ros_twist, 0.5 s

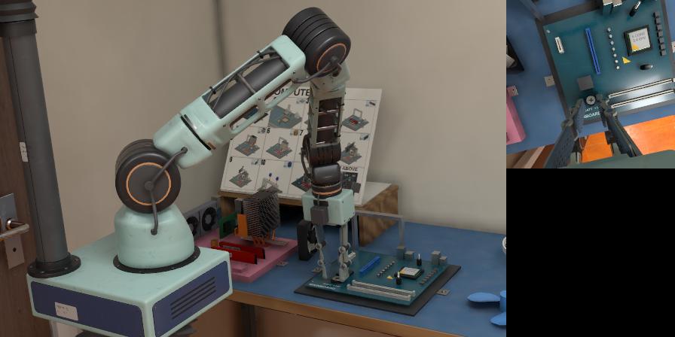R 497 -85 29, 8 0 -100, 0 -100 0, 28. Base. Camera -940 -894 726, 79 55 -27, 55 -83 -8

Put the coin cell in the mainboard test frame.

twist: {linear: {x: 0.002, y: 0.000, z: 0.014}, angular: {x: 0.02, y: 0.11, z: 0.00}}
gripper: {position: 0.000}
cmd_vel: {linear: {x: 0.000, y: 0.000}, angular: {z: 0.000}}
